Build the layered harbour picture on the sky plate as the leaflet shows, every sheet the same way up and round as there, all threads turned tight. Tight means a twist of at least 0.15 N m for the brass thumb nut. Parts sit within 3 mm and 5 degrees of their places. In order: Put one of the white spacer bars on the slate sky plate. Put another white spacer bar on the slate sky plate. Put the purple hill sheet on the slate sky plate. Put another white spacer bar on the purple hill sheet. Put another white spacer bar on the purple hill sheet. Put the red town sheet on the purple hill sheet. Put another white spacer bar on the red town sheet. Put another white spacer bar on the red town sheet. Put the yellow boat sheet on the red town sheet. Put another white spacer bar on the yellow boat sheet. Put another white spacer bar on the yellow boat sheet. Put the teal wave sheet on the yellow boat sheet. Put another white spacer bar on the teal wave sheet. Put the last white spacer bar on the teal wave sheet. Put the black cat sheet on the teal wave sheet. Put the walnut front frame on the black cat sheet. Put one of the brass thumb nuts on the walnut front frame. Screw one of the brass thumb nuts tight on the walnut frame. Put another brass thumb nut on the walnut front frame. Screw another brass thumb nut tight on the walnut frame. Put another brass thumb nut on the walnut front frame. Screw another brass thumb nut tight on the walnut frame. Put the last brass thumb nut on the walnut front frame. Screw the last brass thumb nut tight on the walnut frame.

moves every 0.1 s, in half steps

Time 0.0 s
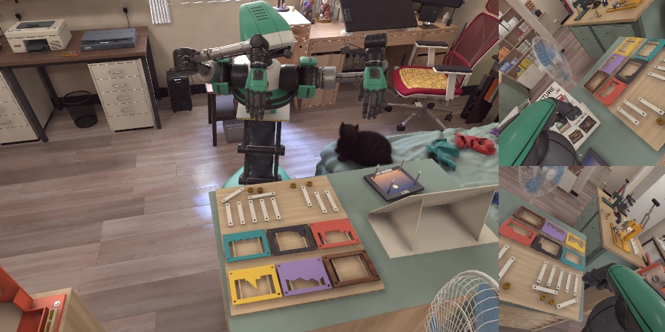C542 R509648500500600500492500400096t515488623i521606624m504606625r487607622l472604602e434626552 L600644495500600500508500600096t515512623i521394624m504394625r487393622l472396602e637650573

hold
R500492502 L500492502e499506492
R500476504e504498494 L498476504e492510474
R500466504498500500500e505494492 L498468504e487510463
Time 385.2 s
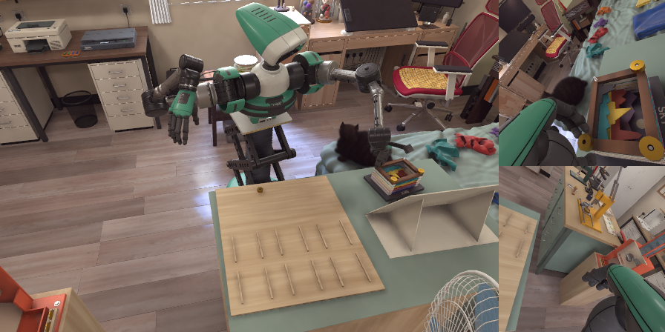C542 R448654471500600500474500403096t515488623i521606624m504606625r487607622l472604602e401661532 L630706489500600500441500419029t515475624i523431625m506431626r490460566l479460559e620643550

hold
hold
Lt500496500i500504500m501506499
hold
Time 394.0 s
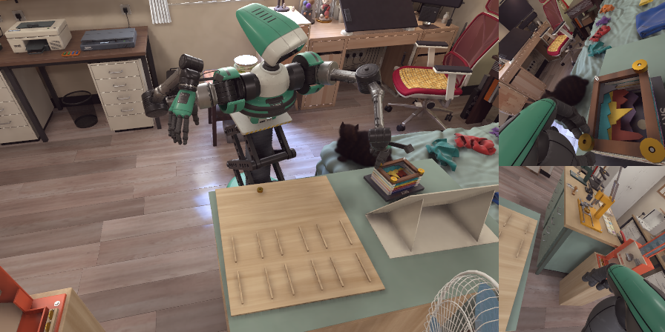C542 R448654471500600500474500403096t515488623i521606624m504606625r487607622l472604602e401662532 L629706489500600500442500419023t515472624i524434626m507434626r490460566l479461559e621643550

L502500500t500496500i500505500m500506500
Lt500496500i500500499m500501499
Lt500496500
Lt501497499i500503499m500504498
Lt501493498i499507499m499507498r500500498l500500498
Lt501489496i499509498m499509497r500500497l501500497
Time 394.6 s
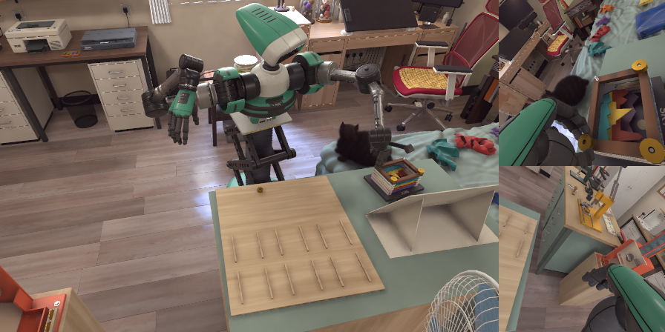C542 R448654471500600500474500403096t515488623i521606624m504606625r487607622l472604602e401662532 L630707489500600500442500419019t515469624i524435625m507436625r490460566l479461559e621643550

hold
L498498500500504500500t501493498i499504499m500505498r500500497l501499497
L498498500500532500500r499500497e509484513
L500498500500568500500l500500498
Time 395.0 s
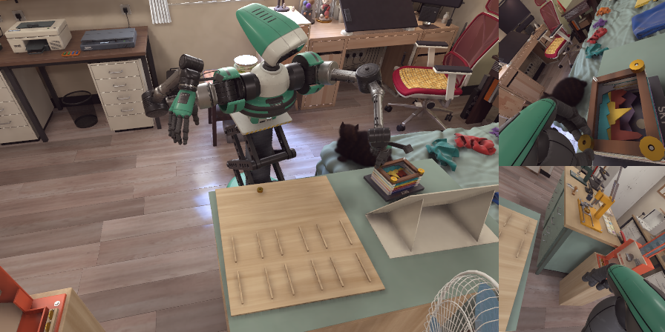C542 R448654471500600500474500403096t515488623i521606624m504606625r487607622l472604602e401662532 L630707489500600500435500424017t515469624i524437625m506437625r490460561l479460555e621642551

L500498502500596500500t501492498i499505499m500506498r500500497l500500498e538468553
L500500502500610500500t501490497i499506499l500500498
L502500502500612500500t500489497m500507498r500499497l500499498e546476577
L502500502500608500500l500499498
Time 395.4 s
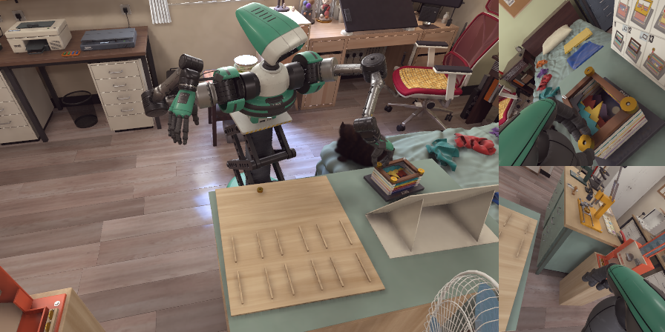C542 R448654471500600500474500403096t515488623i521606624m504606625r487607622l472604602e401661532 L629707489500600500402500479017t516469624i523437625m506438625r490460559l479460553e630637565

L500500502502604500500m500506498
L500502500502600500500t500488496r500499499l500499499e538508581
L500502500500596500500
L502502502500594500500
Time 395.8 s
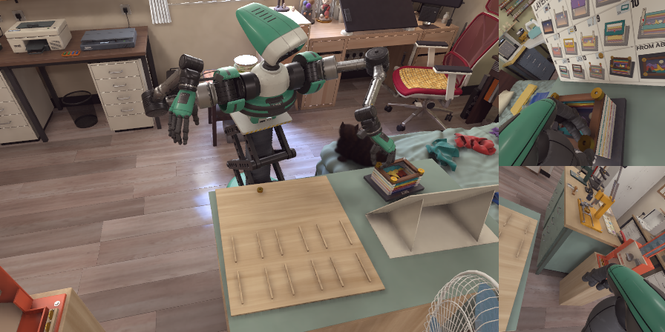C542 R448654471500600500474500403096t515488623i521606624m504606625r487607622l472604602e401662532 L629706489500600500418500558016t515469624i523438626m506438625r490458557l478458551e638638582

L502500502500592502500t499488497r499499499e525528574
L502502502500592502500
L502502502500590502500
L502502502500588502500e508522531
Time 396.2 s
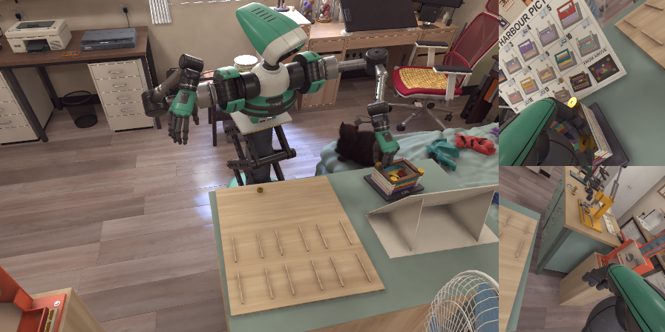C542 R448654471500600500474500403096t515488623i521606624m504606625r487607622l472604602e401661532 L629706489500600500471500596016t515469624i523437626m506438626r490458556l478458551e642644594

L502502500500586502500
Re500500500 L500502500500584502500e506534498
L500502500500588502500e505550482
Re500502498 L502502500502594502500
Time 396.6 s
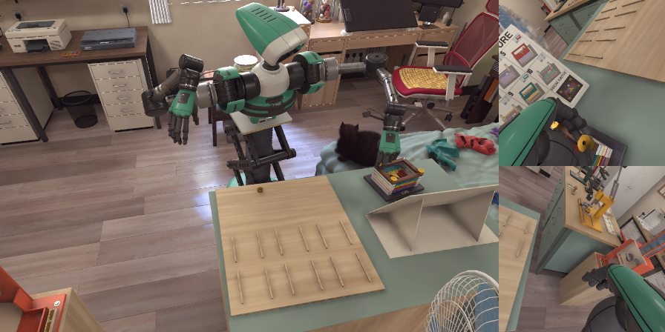C542 R448654471500600500474500403096t515488623i521606624m504606625r487607622l472604602e401661532 L630706489501600500532500595016t515469624i523437626m506438626r489458556l478458551e643650594

L502500500502600502500
L500502500500610502500
L500500498500618502500e471512398
L500500498502620500500
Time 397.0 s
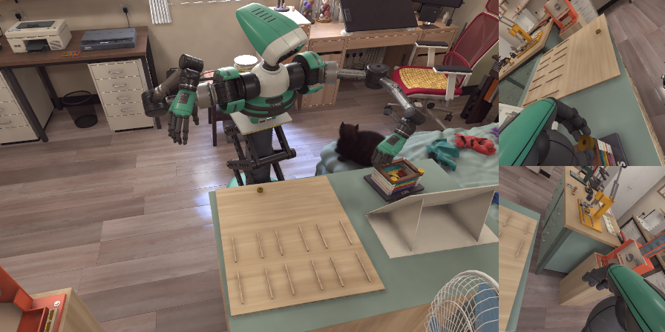C542 R448654471500600500474500403096t515488623i521606624m504606625r487607622l472604602e401661532 L630707489500600499589500546016t515469624i523437626m506438626r489458556l478458551e641655579

L500500498502622500500
L498502498502622500500e425502371
L498500498504616500500t498490497i499507498r500499500
L498500498504592498500
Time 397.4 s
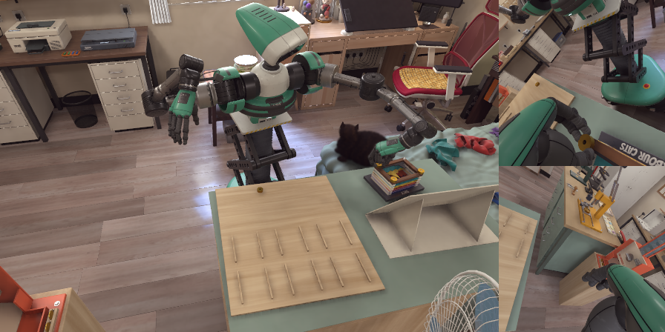C542 R448654471500600500474500403096t515488623i521606624m504606625r487607622l472604602e401661532 L630707489499600499593500463016t515468624i524437626m506438626r489457556l478458551e627656554

L498500500504566498500e440482442
L498500500502552498500e449466458
L498500500502548498500e447462462
L500498498502534498500
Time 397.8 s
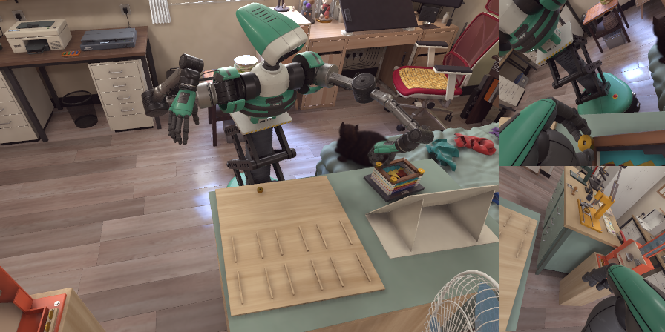C542 R448654471500600500474500403096t515488623i521606624m504606625r487607622l472604602e401661532 L630707489499600499572500431016t515469624i524438625m506438625r490457556l478458551e616651544

L500498498500516498500i499505498m501504498
L500500500500504500500
hold
Lt498492498i499504499m500504499
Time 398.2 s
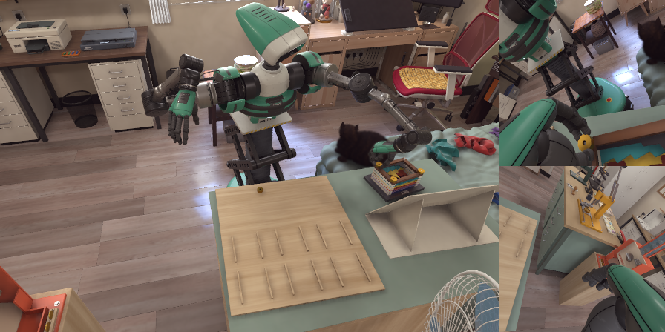C542 R448654471500600500474500403096t515488623i521606624m504606625r487607622l472604602e401661532 L630707489500600500564500423017t514469624i524437625m507437625r490457556l478458551e614650543

Lt499493498
Lt499497499i500502499m500502499e494494494
L500498498t501500500i500501500m500500499
L500498498500478500500t500501500i500499500m500499500
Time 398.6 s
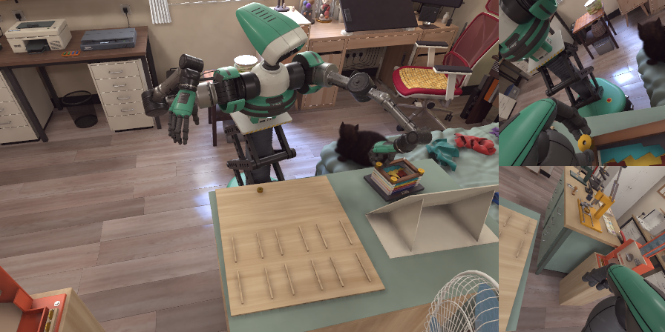C542 R448654471500600500474500403096t515488623i521606624m504606625r487607622l472604602e401661532 L630707489500600500564500423018t514470624i524437625m506436625r490457556l478458551e613649542

L498496500500444500500t500502500i500499500m500499500e542498531
L500496502500414500500t500502500i499498500m500498500e575498565
L502496502500394500500t500503500i500497500m500496500e593502594
L502496504498384500500t500504500i500497500m500496500e599506615
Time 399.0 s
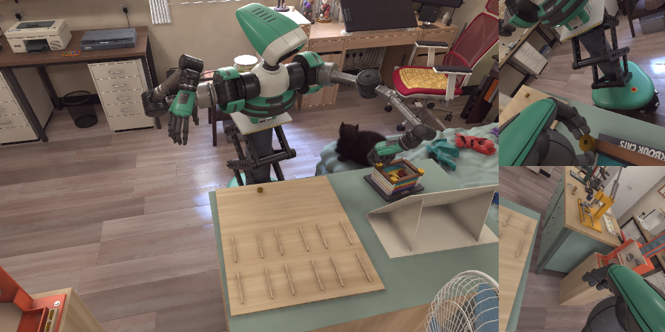C542 R448654471500600500474500403096t515488623i521606624m504606625r487607622l472604602e401661532 L630707489501600501595500467023t514472624i524434626m506434625r490457556l478458551e625649554

L500494504498380500500t500503500m500497500r500501501l500501501
L500494502496380500500i500499500r500500503l500500503
L498496502496380502500t501500500i500499500r500501504l501502505e549482623
L498498502496384502500t501500500r500501503l500501503
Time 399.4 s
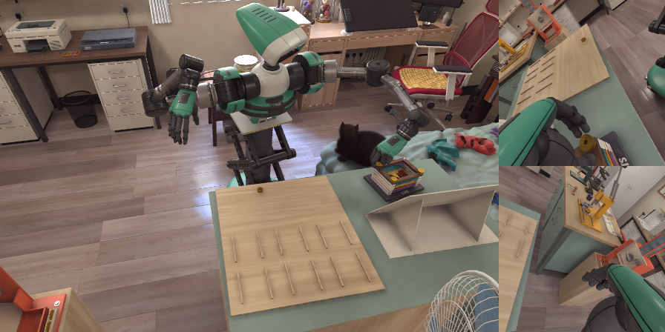C542 R448654471500600500474500403096t515488623i521606624m504606625r487607622l472604602e401661532 L630706489501600501587498550029t514475624i524432625m506431625r490458559l478459554e640648579

L498500502498392502500r500503504l501502504
L500500502498400500500r500502504e507474570
L500500502498410500500l501501503
L498498500496418500500r500500502
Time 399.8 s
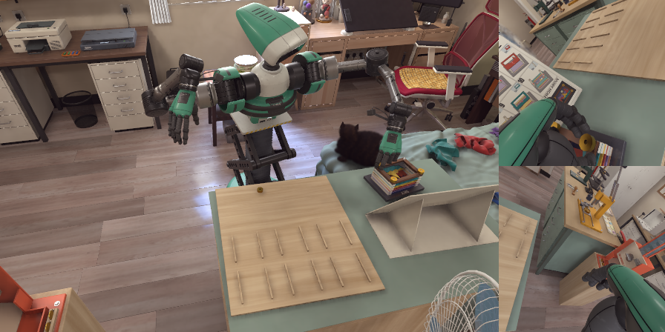C542 R448654471500600500474500403096t515488623i521606624m504606625r487607622l472604602e401661532 L630706489500600501532499595029t515475624i524431625m506431625r490460564l479461558e642643593

L498500500498422500500r500500502l500500501e497482516
L498500500500422498500e500500504
L500500500500420498500e503516492
L500500498500414498500e504524478
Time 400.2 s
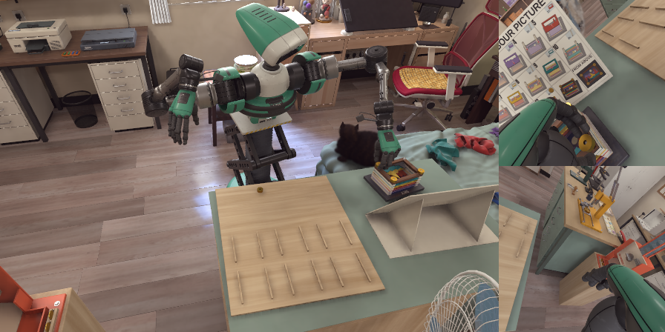C542 R448654471500600500474500403096t515488623i521606624m504606625r487607622l472604602e401661532 L630706489500600500476499597029t515475624i524431625m506431625r490460565l478461559e642642595

L500498498500398498500
L500500498500386498500
L498498498498380498500
L498500498500380498500e460480397
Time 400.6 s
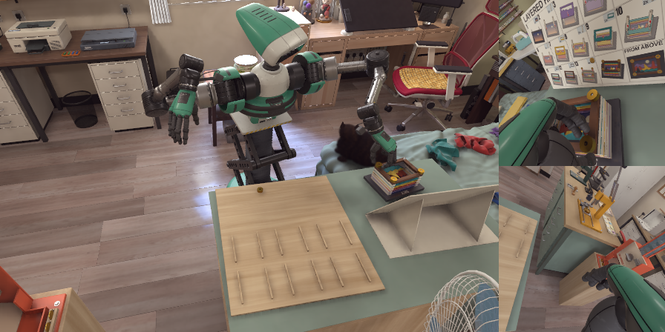C542 R448654471500600500474500403096t515488623i521606624m504606625r487607622l472604602e401661532 L630706489499600499415500553029t515475624i524431625m506431625r490460565l478461559e639641582

L500498498502380498500
L500498500502380500500e443488400
L498502500502380500500
L498500498502382500500
